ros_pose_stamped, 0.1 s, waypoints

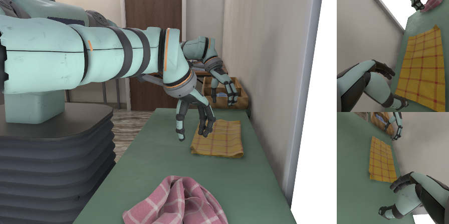R 459 -146 89, -4 -4 -100, 70 71 -6, 46, tips 13 10 104, 18 69 105, 3 69 105. L 538 182 79, 3 -3 -100, -71 71 -5, 56, tips 12 -5 104, 18 -74 105, 4 -74 105. Base. Camera 489 -668 297, -15 95 -29, 99 15 -1
right_pose: {position: {x: 0.4595, y: -0.1462, z: 0.0890}, orientation: {x: -0.378, y: -0.925, z: 0.026, w: 0.013}}
right_gripper: {position: 0.0459}
right_thumb: {thumb_x: 0.0130, thumb_y: 0.0104, thumb_z: 0.1042}
right_index: {index_x: 0.0179, index_y: 0.0688, index_z: 0.1052}
right_middle: {middle_x: 0.0031, middle_y: 0.0689, middle_z: 0.1048}
left_pose: {position: {x: 0.5384, y: 0.1822, z: 0.0789}, orientation: {x: -0.383, y: 0.923, z: -0.022, w: 0.010}}
left_gripper: {position: 0.0562}
left_thumb: {thumb_x: 0.0124, thumb_y: -0.0050, thumb_z: 0.1043}
left_index: {index_x: 0.0178, index_y: -0.0737, index_z: 0.1052}
left_middle: {middle_x: 0.0035, middle_y: -0.0738, middle_z: 0.1053}
base: {forward: 0.0000, left: 0.0000, turn_left: 0.000}

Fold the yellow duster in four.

right_pose: {position: {x: 0.4603, y: -0.1472, z: 0.0893}, orientation: {x: -0.378, y: -0.925, z: 0.026, w: 0.013}}
right_gripper: {position: 0.0451}
right_thumb: {thumb_x: 0.0126, thumb_y: 0.0110, thumb_z: 0.1042}
right_index: {index_x: 0.0179, index_y: 0.0684, index_z: 0.1052}
right_middle: {middle_x: 0.0031, middle_y: 0.0690, middle_z: 0.1048}
left_pose: {position: {x: 0.5366, y: 0.1679, z: 0.0772}, orientation: {x: -0.326, y: 0.945, z: -0.019, w: 0.009}}
left_gripper: {position: 0.0563}
left_thumb: {thumb_x: 0.0125, thumb_y: -0.0046, thumb_z: 0.1042}
left_index: {index_x: 0.0177, index_y: -0.0739, index_z: 0.1052}
left_middle: {middle_x: 0.0036, middle_y: -0.0740, middle_z: 0.1053}
base: {forward: 0.0000, left: -0.0001, turn_left: 0.000}
